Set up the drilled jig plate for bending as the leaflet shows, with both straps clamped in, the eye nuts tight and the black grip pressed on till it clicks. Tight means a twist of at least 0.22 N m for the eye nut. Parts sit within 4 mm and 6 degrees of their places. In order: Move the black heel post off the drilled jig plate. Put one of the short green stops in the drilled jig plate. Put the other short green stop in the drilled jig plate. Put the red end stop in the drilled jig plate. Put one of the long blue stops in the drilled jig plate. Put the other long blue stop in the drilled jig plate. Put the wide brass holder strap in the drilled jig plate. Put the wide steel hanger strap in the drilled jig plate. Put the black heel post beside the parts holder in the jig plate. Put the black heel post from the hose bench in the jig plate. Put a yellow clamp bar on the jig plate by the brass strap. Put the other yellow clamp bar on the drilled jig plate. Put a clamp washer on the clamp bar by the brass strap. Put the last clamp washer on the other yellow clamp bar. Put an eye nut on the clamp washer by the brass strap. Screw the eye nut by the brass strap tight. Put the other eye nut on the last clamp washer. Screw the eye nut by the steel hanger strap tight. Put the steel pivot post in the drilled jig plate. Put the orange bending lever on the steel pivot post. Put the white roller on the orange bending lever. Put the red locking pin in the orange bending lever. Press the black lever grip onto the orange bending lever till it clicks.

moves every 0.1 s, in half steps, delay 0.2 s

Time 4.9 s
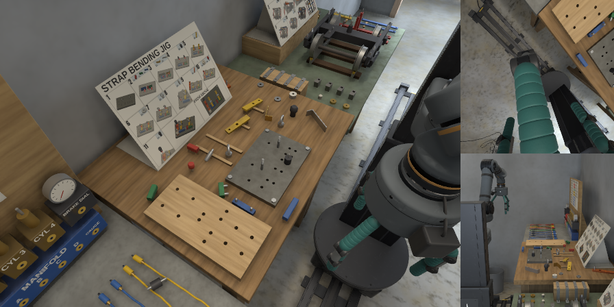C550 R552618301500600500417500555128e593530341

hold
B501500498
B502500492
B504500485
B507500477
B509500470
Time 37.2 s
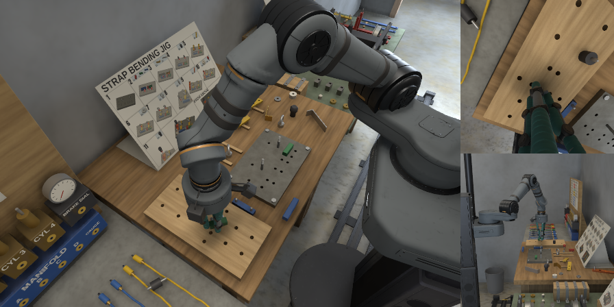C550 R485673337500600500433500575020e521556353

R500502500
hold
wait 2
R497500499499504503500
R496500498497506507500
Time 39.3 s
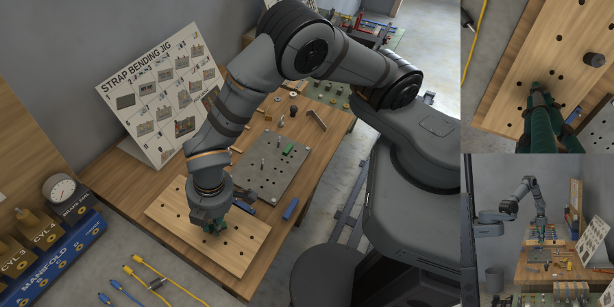C550 R484677337497600500436498577020e521558352

hold
hold
hold
R500486500
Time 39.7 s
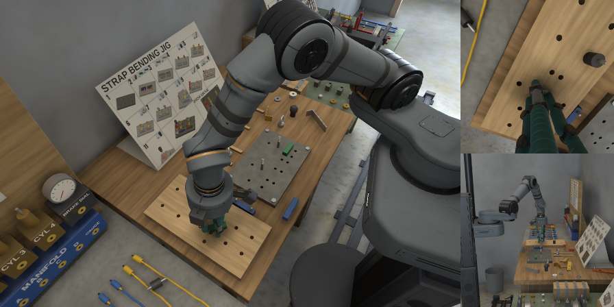C550 R484677337497600500436498577027e521558352

R500464500
R500448500503498501500
R502442499510496500538
R504456495523492501500
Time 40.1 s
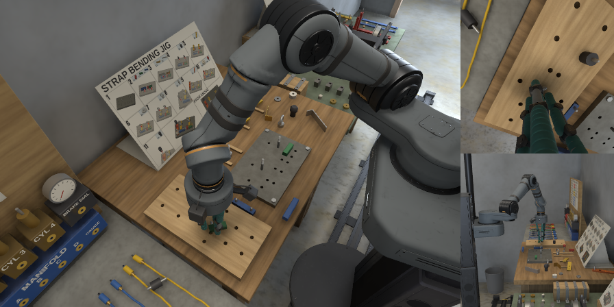C550 R484670337496600500435497576027e524553353

R504482492538486503500
R505498489548482503500
R505500489551480504500
R503498491553480502500
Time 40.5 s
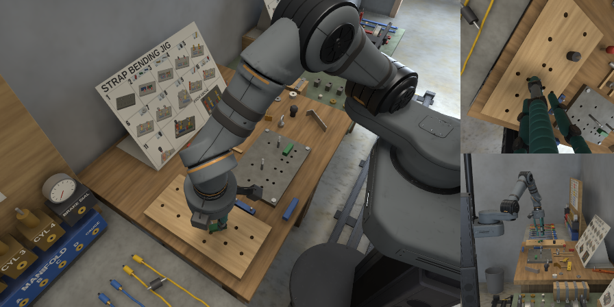C550 R486664335493596528427476564053e525552341

R504498492554482501500
R505498489553484500500
R505498489552484498500
R505498489553484495500
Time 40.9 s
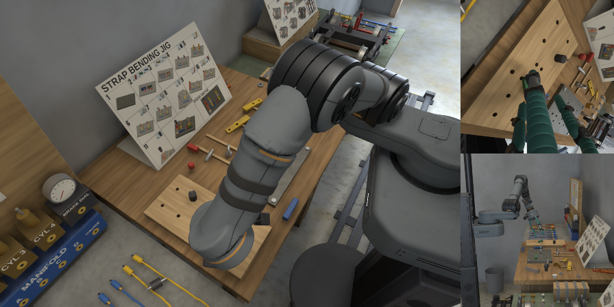C550 R487664334487578561420455540065e523560320

R506496488554486494500
R506496488554488494500
R506496488553490492500
R506500488548492491500
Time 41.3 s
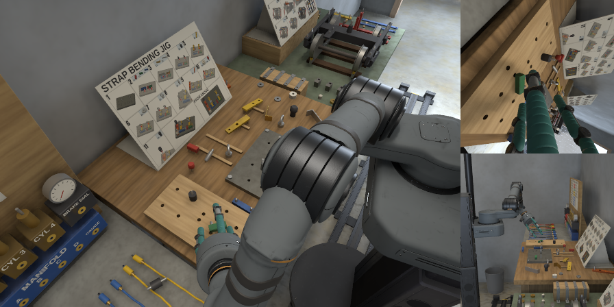C550 R487663331484553583416449516065e520576298

R508508490541492493500
R505522494528494495500
R503534498513498498500
R500532500
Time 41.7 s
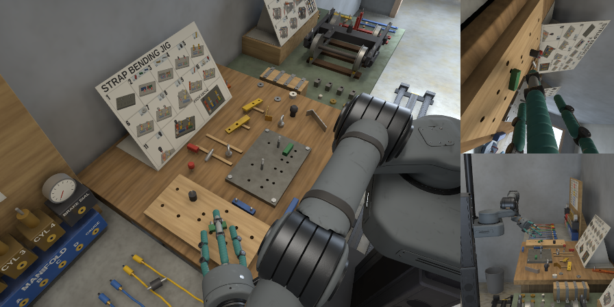C550 R489665329482527594412452497065e519594283

R498522501
R500512500
R500508500
hold
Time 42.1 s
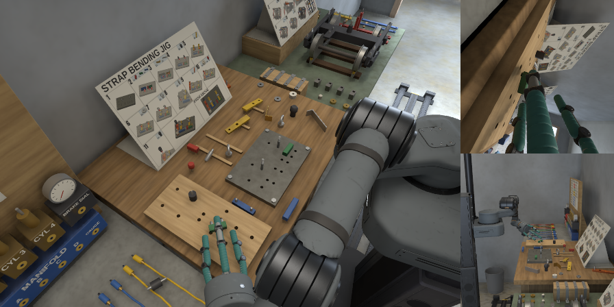C550 R489670329482525595412452496065e519600282

hold
hold
R501500502500498500500
R500506510500494500500
R498512518500490500500
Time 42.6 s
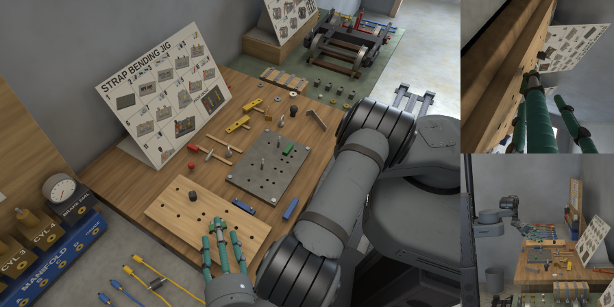C550 R489670329481526595413452496065e519600282

R498512521500490500500
R495508521500494500500e505502521
R494506519e498500518
R495504518e495502513
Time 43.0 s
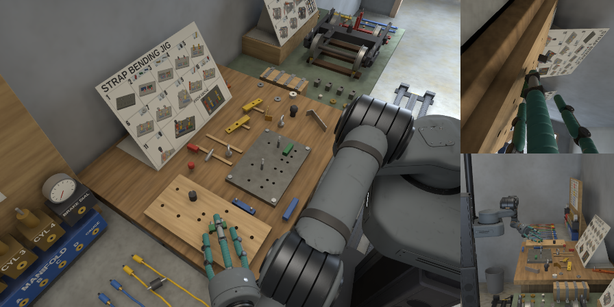C550 R488673333475525593413452490065e521601285

R498504508e498498508
R499502503
hold
R498502501500500500480
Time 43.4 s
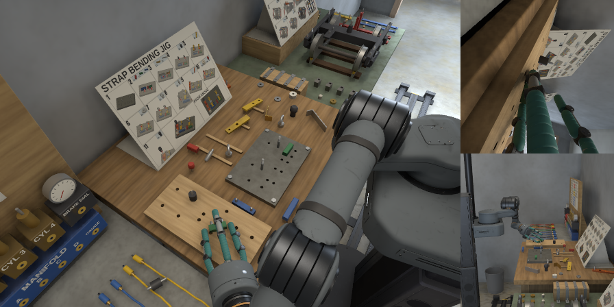C550 R488673336475526593413452490065e520601287

hold
hold
R501500502
hold
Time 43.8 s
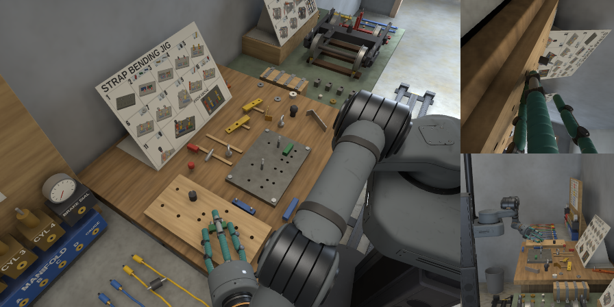C550 R487674336475525593413452490055e520601287

hold
hold
hold
Re497492492
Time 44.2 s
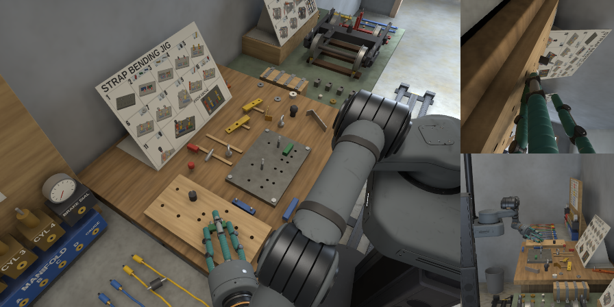C550 R487674336475526593413452490054e520601287

Re492488481
R499498498e487484475
Re483482465
R501500497e488486472
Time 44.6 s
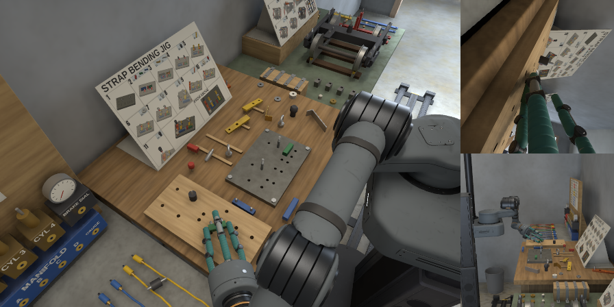C550 R487673336475526593413452490054e518600284

Re491492480
Re491492480
Re491492480
hold
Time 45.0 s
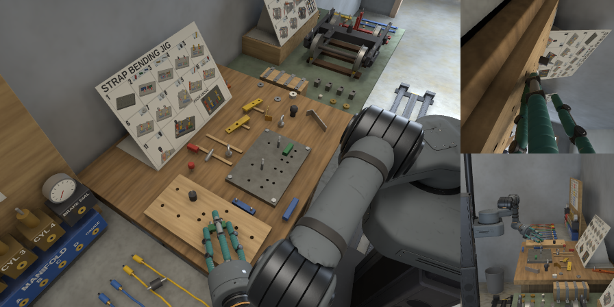C550 R487674336475526593413452490054e516598279

R501500497500498500500e496494483
Re494494480
hold
hold
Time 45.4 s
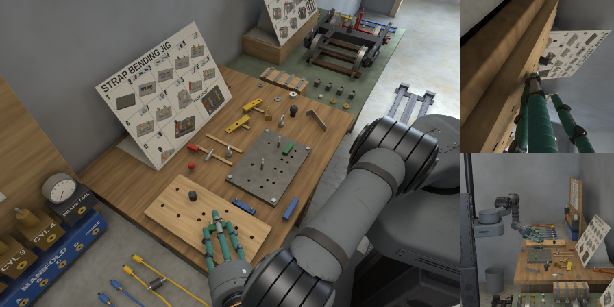C550 R487674336475526593413452490054e515597275

Re499498491
hold
hold
Re504502495
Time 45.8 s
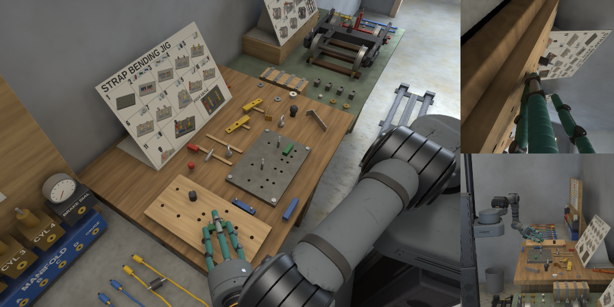C550 R487673336475526593413452490054e514596274

R499500503e511502498
Re516502501
hold
hold
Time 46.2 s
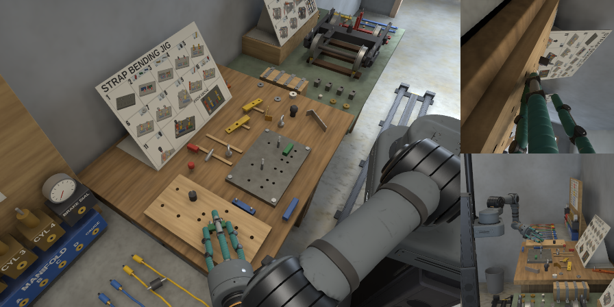C550 R487673336475526593413452490054e516597273

hold
hold
R502478499e526486506
R502458499e547474511
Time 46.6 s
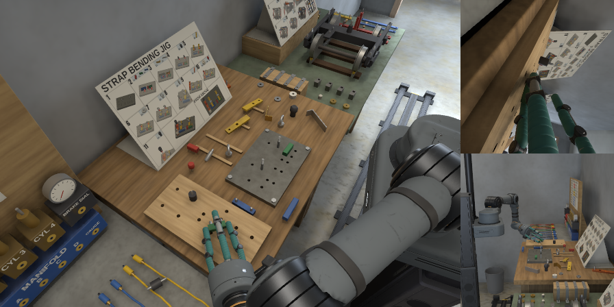C550 R487674336475526593413452490054e517597273

R504444499
R503442501498500501500
R499450506491502501500
R504458509480506502500
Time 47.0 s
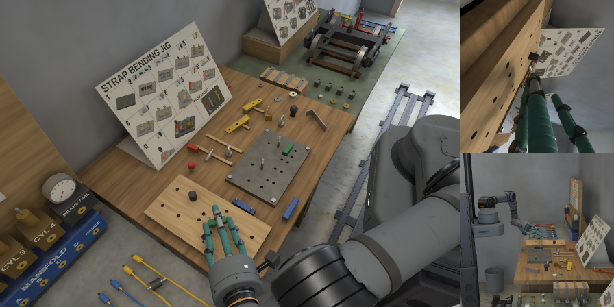C550 R488663336474527593413452490054e523587275

R512474511466506504500
R518492512455508505500
R517504515452512504500
R516506513451514502500
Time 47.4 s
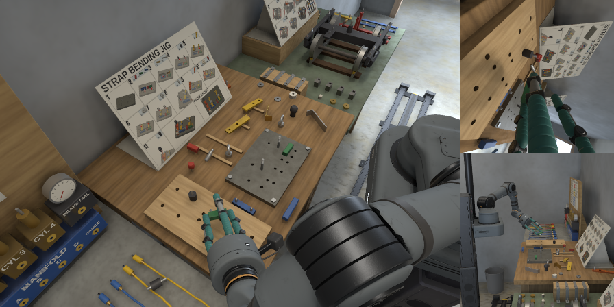C550 R490657338477552582415449509054e527567283

R515506511450514501500
R517504510450514501500
R518504512450516498500
R516504513451516495500
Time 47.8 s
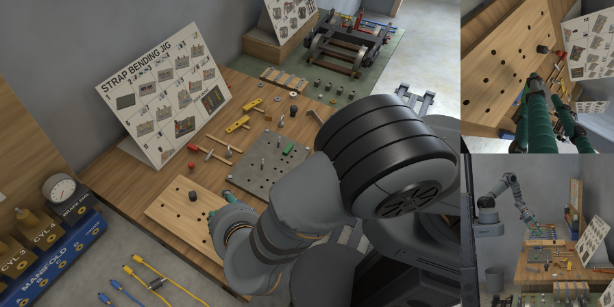C550 R494659340483576562417455533054e533550299

R515504511451518495500
R515504511451520495500
R516502513452520494500
R519502516455522495500
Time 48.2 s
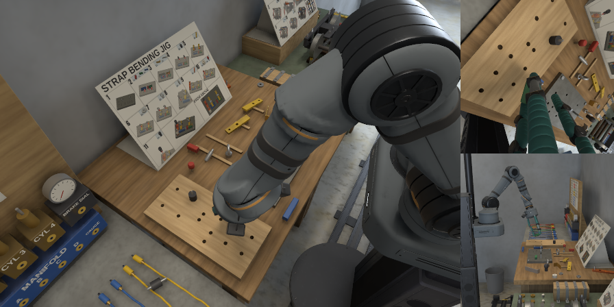C550 R498659343493596528424477560054e534539316

R527502528460532498500
R539502539468544500500
R552502551481556504500e520494564
R562502564490566507500e541496545
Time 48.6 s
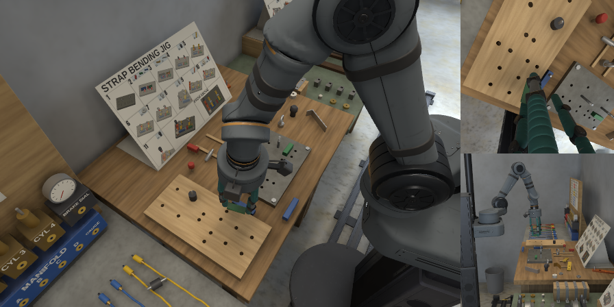C550 R504659349497600506440494580054e532533336

R567500565498568508500e551498528
R565498567503568508500e553496517
R565500569501570509500e553504517
R567500568500570510500e559504518
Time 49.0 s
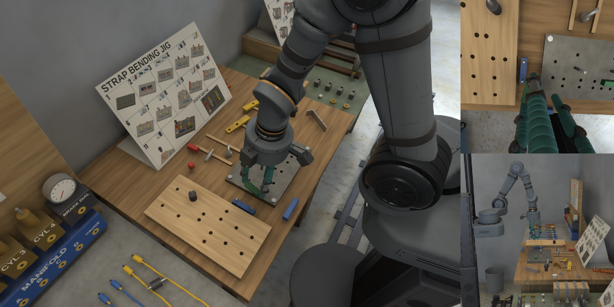C550 R518659363492600504487495599054e543532344

R567500568500568510500e559510515
R568502570498570511500
R565502569496570512500
R563502571496568512500
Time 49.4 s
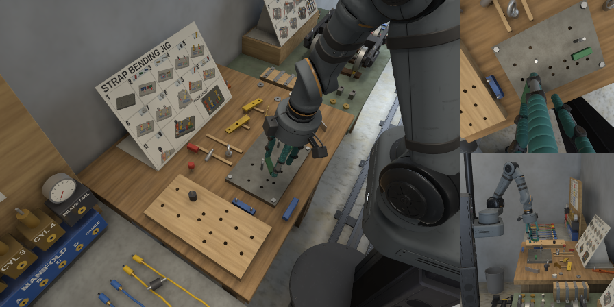C550 R532659379486599508540498591054e556534348

R561502567495564513500
R556500561495560513500
R546512549495550511500
R532526536496534508500e520522540
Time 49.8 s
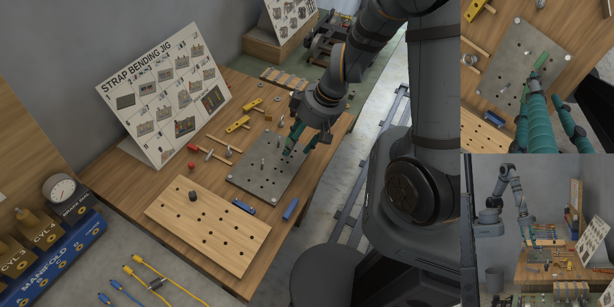C550 R546659394480597513579508561054e566537355

R518540522499518506500e513526537
R506546508501508502500e506534530
R500544500e499530523
R499538498e498528521
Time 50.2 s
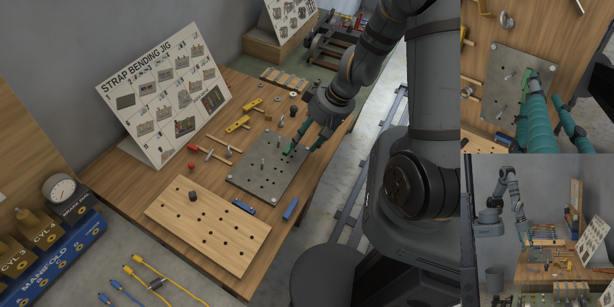C550 R551669399479597514588513546054e569543364

R497526499e497520517
R500516500e500512510
R500508500e498506508
R500504500
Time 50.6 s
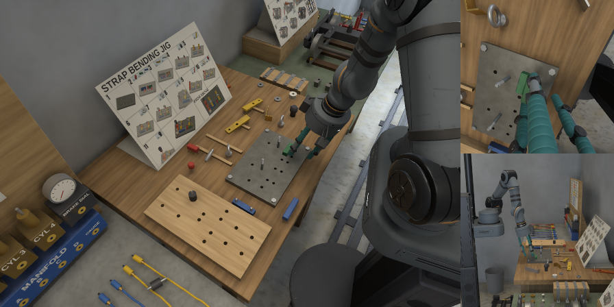C550 R550674399479597514588513546054e569548368

hold
R500500500
hold
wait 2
R502500499501502502500
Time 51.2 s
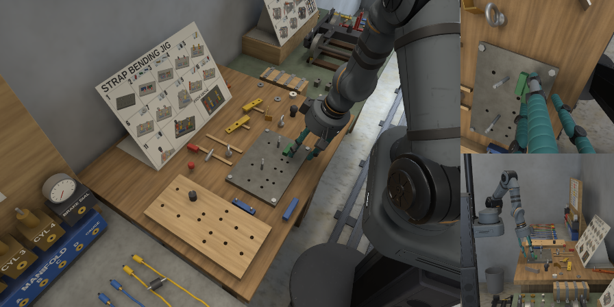C550 R551675399479597514588513546054e569548368

R504502499
R503504501
R500508500
R500508500
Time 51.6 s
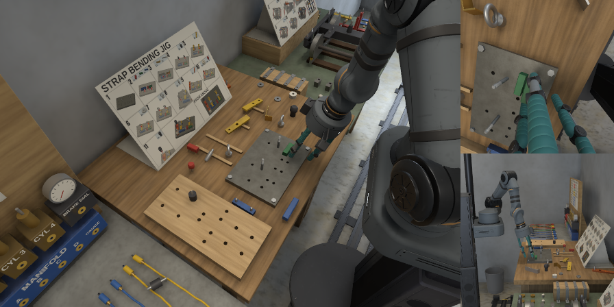C550 R551676399478596515588513545054e569549368

R500508500
R500508500
R500508500
R501508502
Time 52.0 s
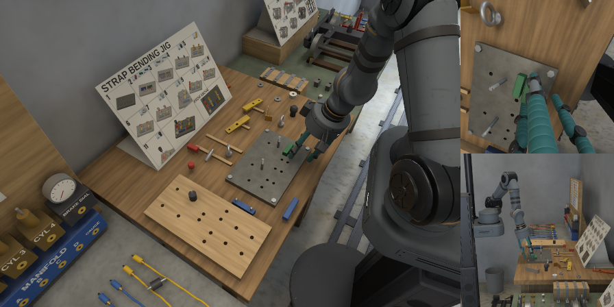C550 R551678398478596515588513545054e569550369

R501510502
R501510502
R501506502
R500500500
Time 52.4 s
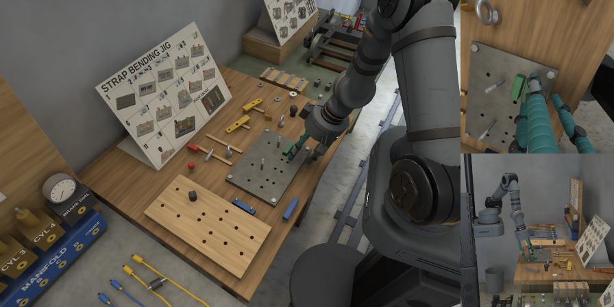C550 R551679398477596515588514545054e569552371

hold
hold
hold
hold
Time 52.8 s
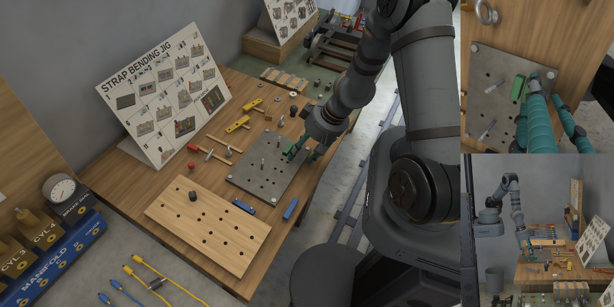C550 R551679398478596515588513545054e569552371

hold
R501500502500500500514
R501500502500500500508
hold
hold
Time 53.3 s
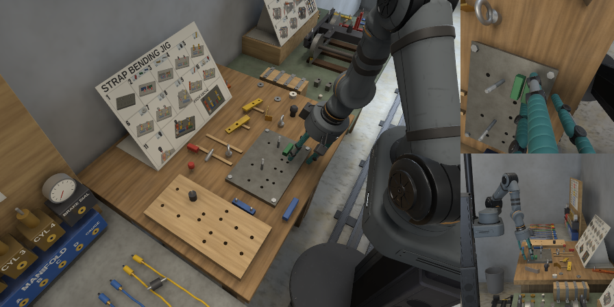C550 R551679399478596515588513545060e569552371

R500492500
R500474500
R496456501
R486444500499498498500
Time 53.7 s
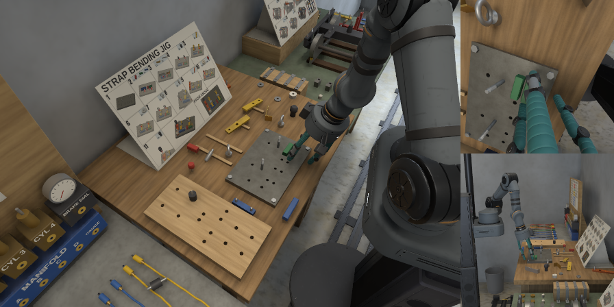C550 R551678399478596515588513545062e569549371

R480448499498496497500
R486474500e484476494
Re500502490
Re506508488
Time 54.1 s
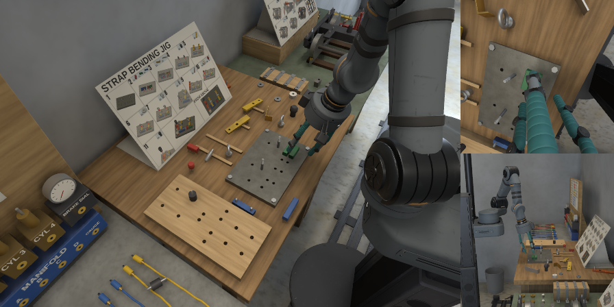C550 R548667399480597514588512547062e564540368

Re507506485
R498500501500500500495e507508483
R471498503499494498500e484504491
R429494503498486494500e441496509
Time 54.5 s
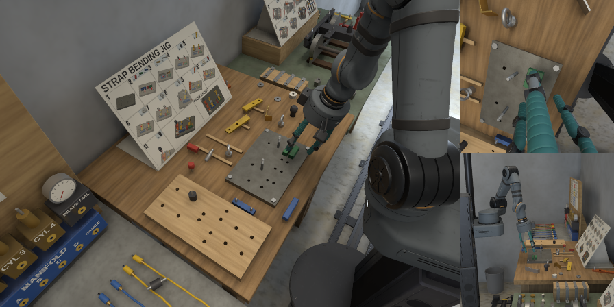C550 R548667399479597514588512547062e566541365

R402494507500482490500e412490524
R395498510499482488500e409494524
R399498509499482491500
R402496507498482494500e424500523
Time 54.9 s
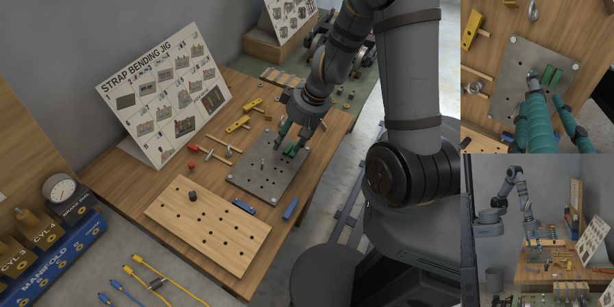C550 R532666400483598511583508556057e549540369

R400494506495482493500e431506513
R391496507496480491500e430518504
R384496507497478492500e431530502
R380496505495476493500
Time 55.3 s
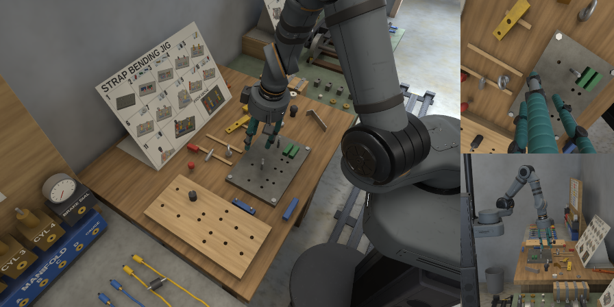C550 R510666402489599507574503567057e532541373

R379496508495476493500
R383498510495478493500
R389500509497480495500
R406504504496482498500
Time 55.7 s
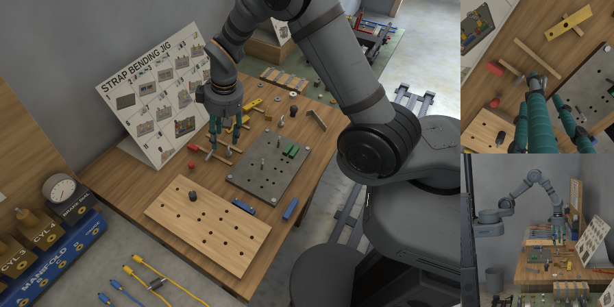C550 R481665404497600502560500580057e516550375

R426508502496484498500
R456520504497490499500
R481532504
R494528502
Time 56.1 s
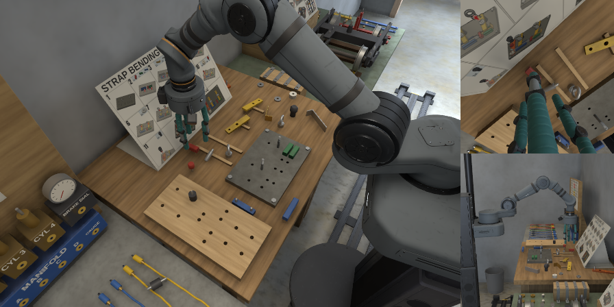C550 R465666405501600500551499586057e506561379

R500518500
R502510499
R500506500
hold
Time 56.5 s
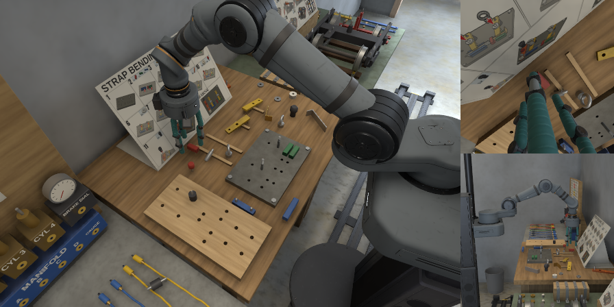C550 R464671405501600500551500586057e505564379

hold
hold
R498514501
R499526503
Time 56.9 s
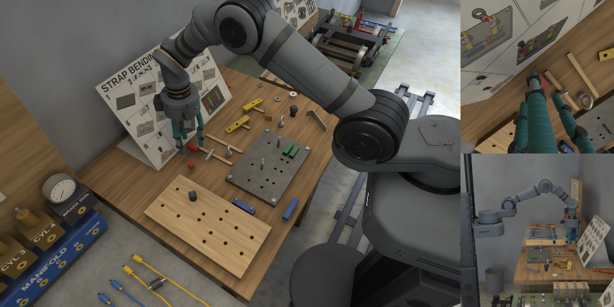C550 R464672405500600500551500586057e505564379

R499530503
R501528502
R501524502
R500518500
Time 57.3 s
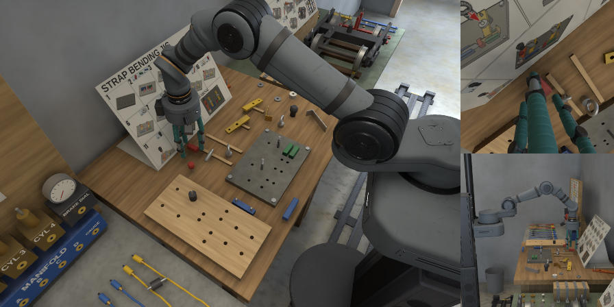C550 R464678405500600500551500586057e503568381

R498510501
hold
hold
R502500499500502500478
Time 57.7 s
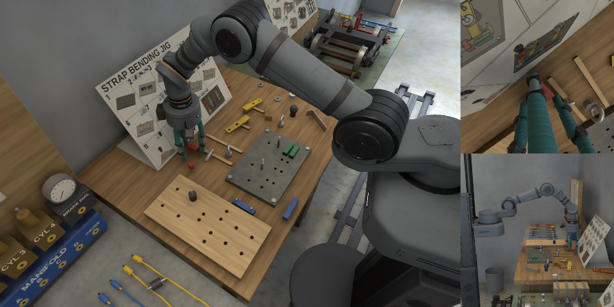C550 R463680406500600500551500586057e503570381

hold
R500500500500500500500
hold
hold
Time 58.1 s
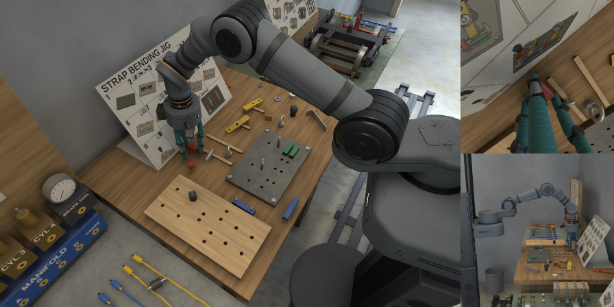C550 R464680406500600500551500586046e503570381

hold
hold
hold
hold
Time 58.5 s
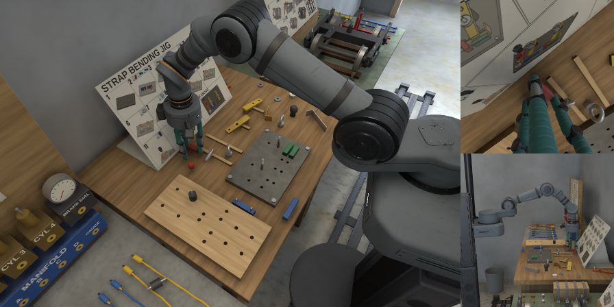C550 R464680406500600500551500586045e503570381

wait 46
R500478500
R500456500
R506446498
R518450495
R545460491
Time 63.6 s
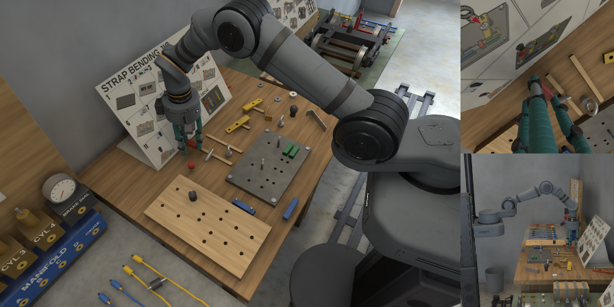C550 R465671405500600500551500586045e505564380

R574472488
R601482481499502498500
R617486475499504498500
R621488475
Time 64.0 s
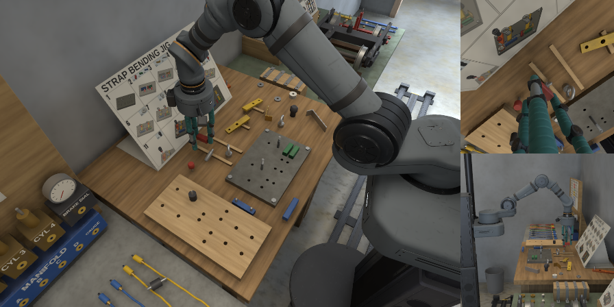C550 R483666402499600500552501585045e514552377

R622488476499502496500e562456481
R622488476499502496500e564462480
R621488475
R618490477499502496500
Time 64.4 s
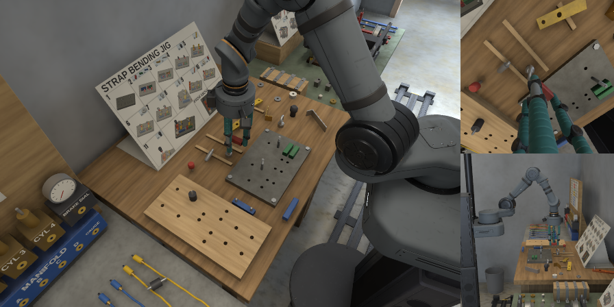C550 R509663397499600500553501585045e529541373

R612492479498504497500
R592498482e549488490
R573510486e538502488
R546528490e517518500
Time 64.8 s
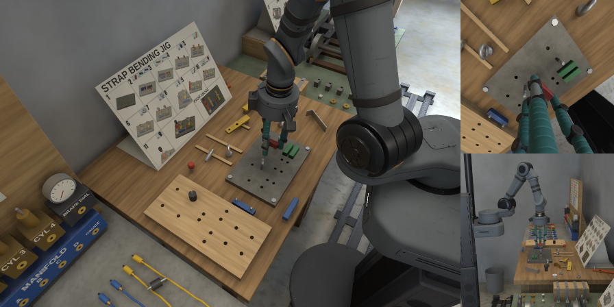C550 R530662393499600500555501584045e543535370

R524542496e500530517
R508546502e490534524
R501542502502500499500
R500528500
